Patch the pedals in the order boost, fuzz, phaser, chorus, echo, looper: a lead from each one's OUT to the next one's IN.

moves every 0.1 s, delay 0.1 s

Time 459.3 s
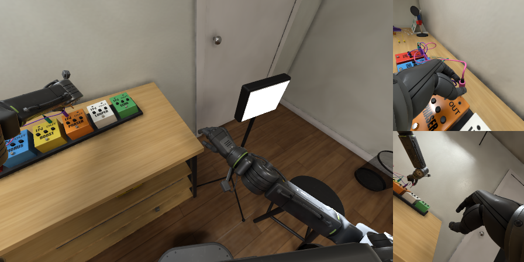C549 R503602326447557562463418543015t513520604i513559605m505536562r492534555l482533550e597613251 L357608383480570568596500528003t515472604i514451606m505462553r492464547l482465543e396557288 E494549

Li501511496
hold
Lt500489497
hold
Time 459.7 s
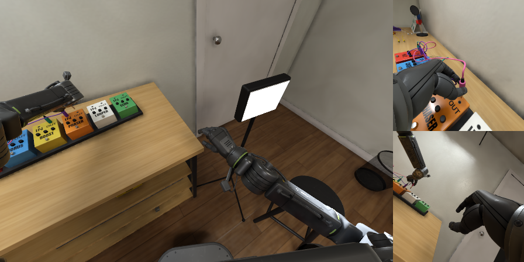C549 R503602326447557562463418543015t513520604i513559605m505536562r492534555l482533550e597613251 L357609383480570569596500528003t515473604i514451606m505462553r492464547l482465543e397557288 E494549

hold
hold
L505502499497500504500
L508505499494500507500
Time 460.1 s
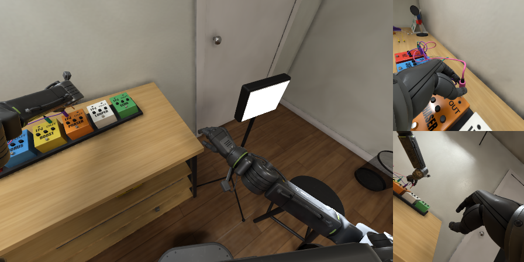C549 R503602326447557562463418543015t513520604i513559605m505536562r492534555l482533550e597613251 L357609383480570568596500528003t514473604i514451606m505462553r492464547l482465543e397557288 E494549

L509509500493500509500
L507511500494500508500t499489496
L504510499
L502508498
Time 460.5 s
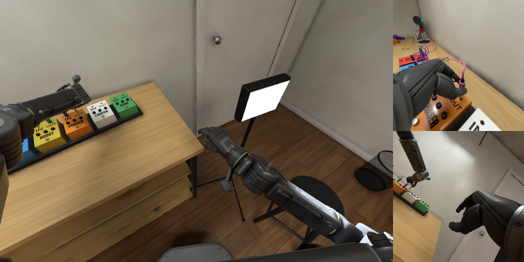C549 R502602326447557562463418543015t513520604i513559605m505536562r492534555l482533550e597613251 L359612383473573563595511528003t514472604i514451606m505462553r492464547l482465543e400559290 E494549

L501505498
L500504498
L500502499
hold
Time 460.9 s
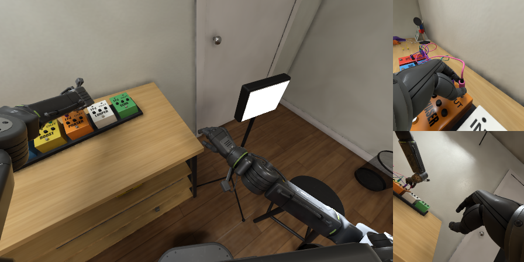C549 R502602326447557562463418543015t513520604i513559605m505536562r492534555l482533550e597613251 L359614383473573563595512528003t513472604i514451606m505462553r492464547l482465543e401561291 E494549

hold
hold
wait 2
L500500498
hold
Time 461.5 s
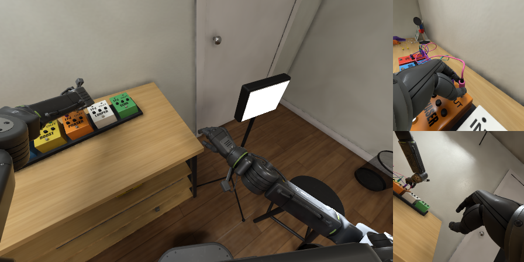C549 R502602326447557562463418543015t513520604i513559605m505536562r492534555l482533550e597613251 L359615383473573563595512528003t513472604i514451606m505462553r492464547l482465543e402562291 E494549

hold
L500500498t499487496i502514495
L500502498i502515495
L500504498i502515494
